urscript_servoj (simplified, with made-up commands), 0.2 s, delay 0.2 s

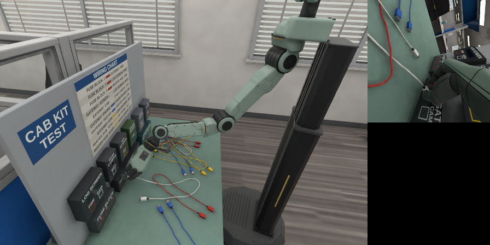R joints -38 33 60 30 -50 -88, 636 515 54, 56 16 -82, -23 97 3, 1, tips 20 43 149, 21 72 151, 8 54 76, -14 52 67. Torso joints 696. Base. Camera 145 1074 816, 31 -79 -53, -92 -39 4
servoj([-0.6553, 0.5753, 1.0408, 0.5167, -0.8652, -1.5314])
rq_move(253)
set_thumb([0.020, 0.043, 0.149])
set_index([0.021, 0.072, 0.151])
set_middle([0.008, 0.054, 0.076])
set_ring([-0.014, 0.052, 0.067])
set_torso([0.696])
set_base([0.000, 0.000, 0.0000])

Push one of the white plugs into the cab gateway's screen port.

servoj([-0.6490, 0.6047, 0.9861, 0.5327, -0.8467, -1.5553])
rq_move(255)
set_thumb([0.023, 0.064, 0.142])
set_index([0.024, 0.051, 0.144])
set_middle([0.008, 0.053, 0.075])
set_base([0.000, 0.000, 0.0002])
